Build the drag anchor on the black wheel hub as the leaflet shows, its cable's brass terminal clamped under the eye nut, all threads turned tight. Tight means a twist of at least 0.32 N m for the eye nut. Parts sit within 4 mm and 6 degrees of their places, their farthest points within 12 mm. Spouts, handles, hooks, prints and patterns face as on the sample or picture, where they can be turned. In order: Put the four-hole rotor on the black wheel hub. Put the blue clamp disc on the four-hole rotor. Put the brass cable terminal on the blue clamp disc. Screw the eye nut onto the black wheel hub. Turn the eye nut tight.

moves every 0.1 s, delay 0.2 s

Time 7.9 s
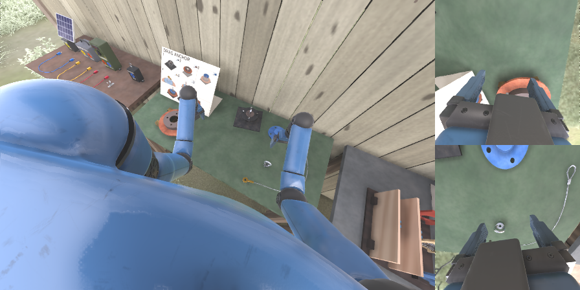C562 R585681335500600500598500481094e564641261 L466681378501600505419504441094e459649299

hold
B501504504
B504513514
B507526527
B510538539
B512548548
B513556556
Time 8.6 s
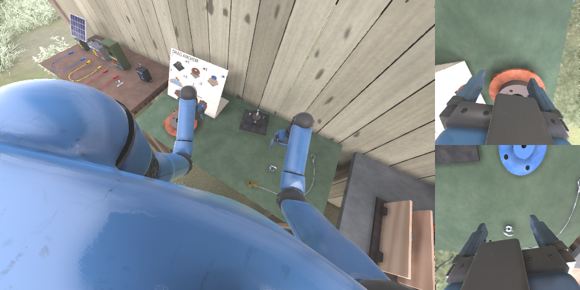C562 R584681336499600501598501481094e564642260 L464680379500600506419504441094e459649300

B513559560
B513559560
B512556558
B511550553
B510542544
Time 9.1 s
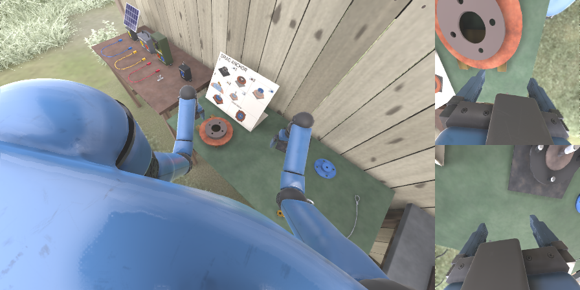C563 R585681335500600500598500482094e568641255 L466682377501600505419504441094e464649297

B508532533
B505520522
B502507509
hold
hold
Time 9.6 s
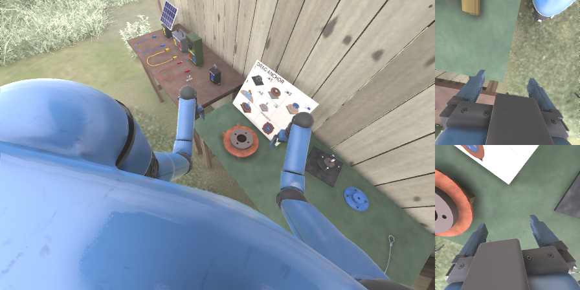C563 R586681335501600499598499481094e566641258 L467682377502600505419504441094e462649297

hold
hold
hold
hold
hold
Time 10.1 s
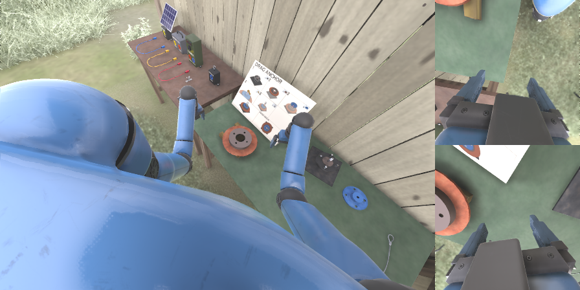C562 R585681336500600500598500481094e564641261 L465681378501600506419504441094e459649300

hold
hold
R493500498507507499460 L512499501500488492460
R485500498514514497460 L522499505499476484460
R482500497516517497460 L524499506497473482460
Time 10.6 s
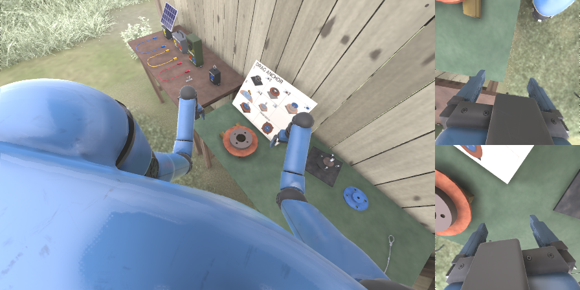C562 R585681336500600502598500480094e564641261 L466681378502600505421505439094e459649300

R482500497516517499500 L524498505496473481500
R483500497517516500460 L525498504495473481460
R483500496517516501474 L526497505493474481472
R484500496517516502500 L526497505491475481500
R483499497518515503500 L525497505489475481500
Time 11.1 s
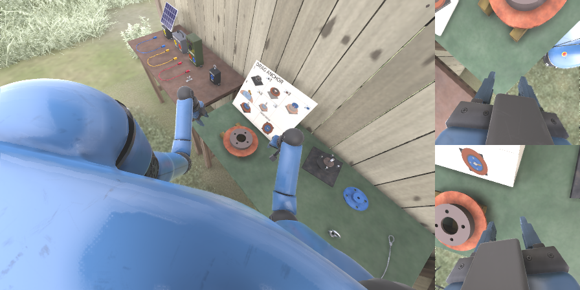C562 R576681334509595531587508451054e557650243 L481681381534594507467519408045e458648300

R483499497518514503500 L524497505487476481500
R483499497518514504500 L524497505486477481500
R483499497518514505500 L524496505485478481500
R483498496519513506500 L525496505483479480500
R483498496519512507500 L525496505482480480500
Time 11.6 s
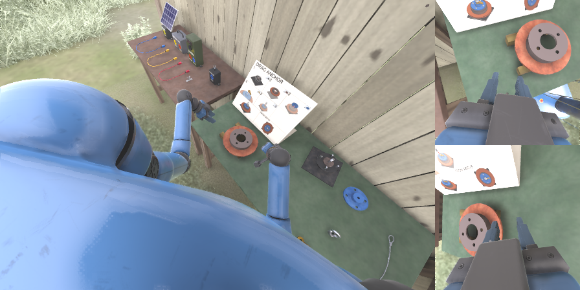C562 R566681332516580558569533435039e552655223 L495679384561578509516498401039e457648300

R483498496519511508500 L524496505481482481500
R483498496519511509500 L524496505479484481500
R484498495519511509500 L523495505478484480500
R484497495520509509500 L523495505478486480500
R483497495520508510500 L523495505477488481500
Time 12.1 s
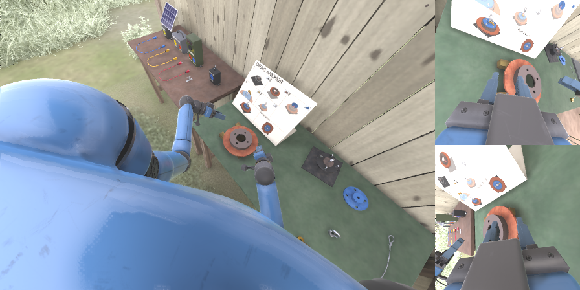C562 R556680330522558579547564440039e552655206 L508677387583554509540452421039e457648301

R482498495520507511500 L523495505476489481500
R484498496519506511500 L521496504477491482500
R490498497512504507500 L512497503486495489500
L503498501496498496500
hold
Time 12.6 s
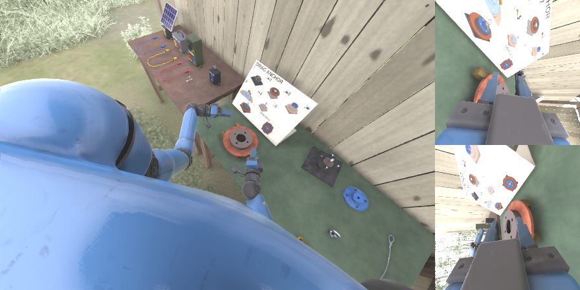C562 R547678327525531592526589462039e556653198 L520674389596527510529413459039e459647304

hold
L500500500
hold
R500499501
hold
hold
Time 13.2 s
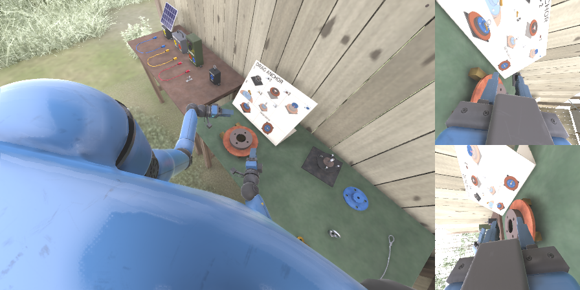C562 R547678327526530592525590463039e557653198 L520674389596526511528413460039e459647304

hold
R501513503 L500513497
R502527506 L501527494
R502533508 L502532493
R502532508 L502532494
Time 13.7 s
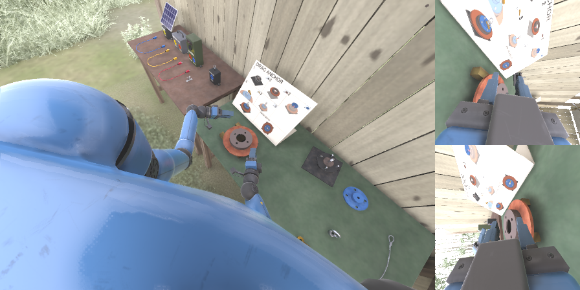C562 R547682329526530592525590463039e556654199 L521678388596526510528413460039e459647305

R502530508 L501532494
R503526509 L501530493
R503517511 L502524491
R503510512 L502518490
R504506513 L501512488
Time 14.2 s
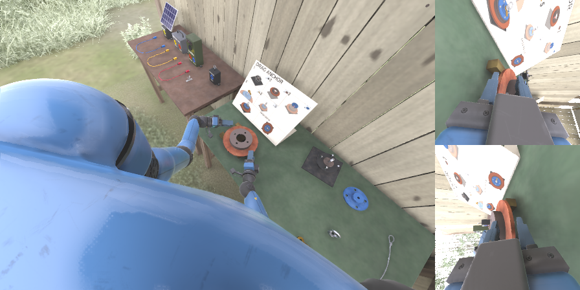C562 R549698333526530592525590464039e554655205 L521696384596526510528413460039e460645306

R504504513 L501508487
R502502507 L501504492
R500500502
L500499500
R500500500500500500492 L500499500500501500492
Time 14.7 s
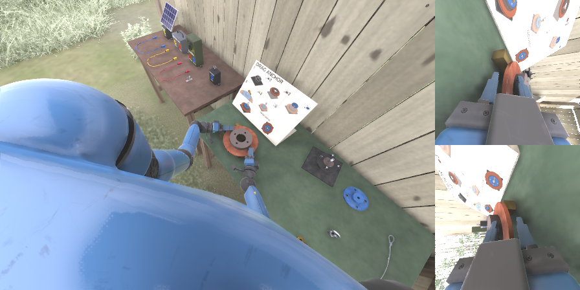C562 R550701339526530592525590463039e552655212 L522701380596526511528413460039e460647304

hold
hold
hold
hold
R500499499500500500492 L500500499500500500492
hold
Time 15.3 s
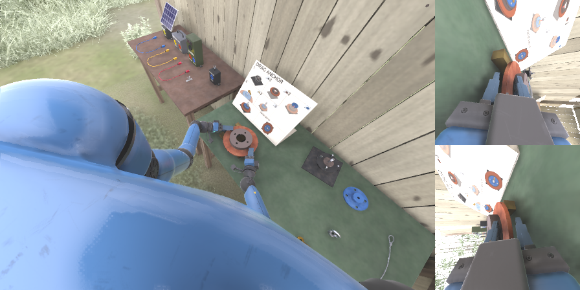C562 R550701339526530592525590463031e552655212 L522701380596526510528413460031e460647304

R500500500500500500492 L500500500500500500492
hold
R500500500500500500492
hold
R500500500498500499492 L500500500502500501492
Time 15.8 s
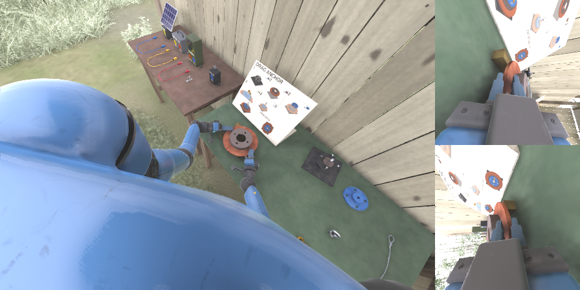C562 R550701339526530592525590464019e552655212 L522701380596526510527412461021e460647304

hold
hold
R499494502 L502493498
R499486503 L503486496503500500500
R503475502499497500500 L508475490503499499500
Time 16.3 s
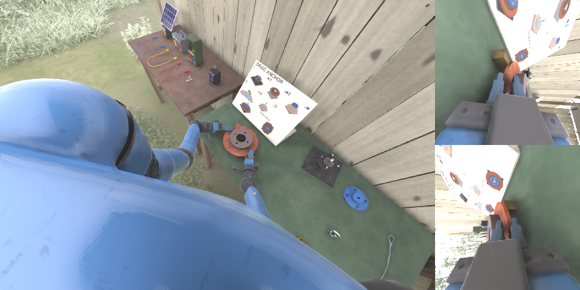C562 R550701339526529592525590465019e552655212 L522701379596526510527411462020e460647304

R509467500500494500500 L512466485502497498500
R513462498501493499500 L514461480502497498492
R515462497501493499500 L515462479502497498500
R515469498501494499500 L516469480501497497500
R515476499501494499500 L517476481501498497500
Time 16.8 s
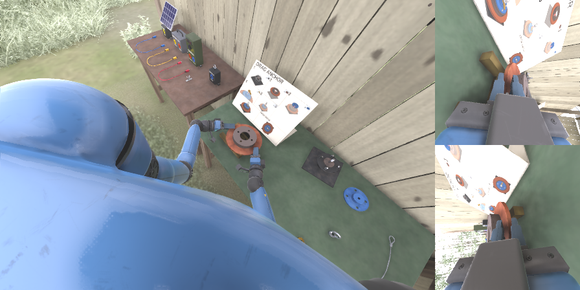C563 R556690336520532593527589463019e552654204 L524690376594528518533413463018e459652288

R516480500501495499500 L518480482501499497500
R517483499501495499500 L519484481501499497500
R518486497501495499500 L520488479501499497500
R518488496501495499500 L520489478501499498500
R521489495501495499500 L522489476502499498500
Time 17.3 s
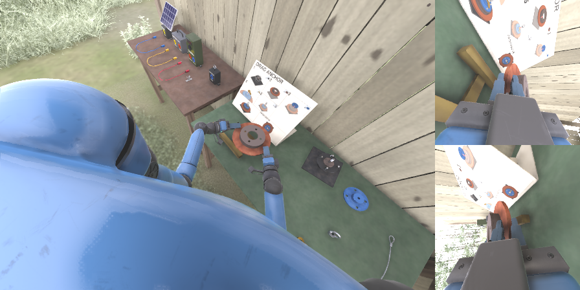C563 R566681333510532594530589467019e549654198 L531681370592528528536413467017e459654275

R527491494501494500500 L527490473502498498500
R530492492501494500500 L530492470501497498500
R533492491501493499500 L533491468501496498500
R536492490501491499500 L536491466502496498500
R536492489501491500500 L537491465502495499500
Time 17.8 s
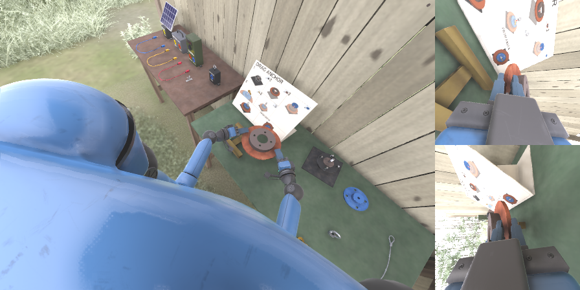C562 R580679327500531595534589471019e544654200 L542679361588528538540413472018e456655265

R532493490500492500500 L535490467501496499500
R518493495501495499500 L524489477502499498500
R502494501501498499500 L512489488
hold
hold
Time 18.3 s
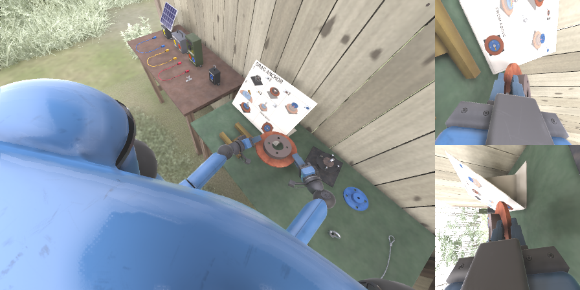C562 R599678320487531594538589476018e547655211 L556679348582529549544413477018e451655261

hold
B502500492
B505499477
B509497461
B512496449
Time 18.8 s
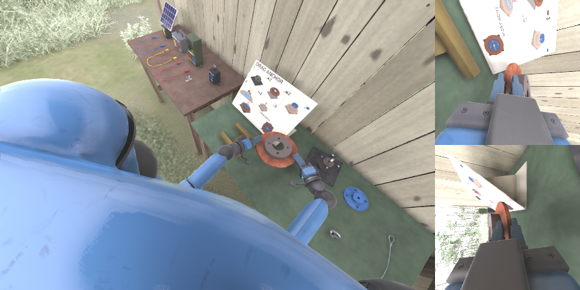C562 R600677320487531594538589476018e548655211 L556679347582528550544413477018e452655261

B515495440
B516495434
B516495432
B514495435
B513496442
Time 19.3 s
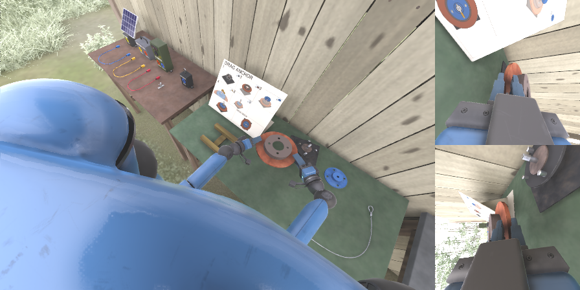C563 R599678320487531594538589476018e547655210 L556679347582529549544413477018e452655261

B511497451
B508498464
L505490494 B505498479
hold
hold
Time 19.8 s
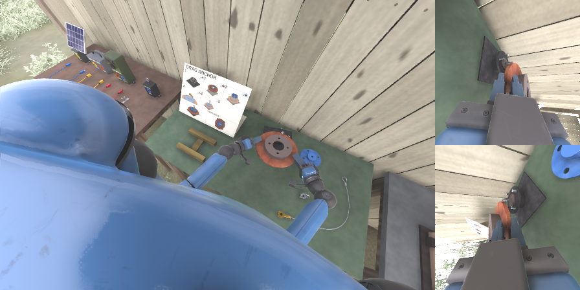C562 R599678320487531594538589476018e547655211 L556679347582529549544413477018e451655261

hold
hold
hold
hold
R501497518501499501500 L514491509503503498500
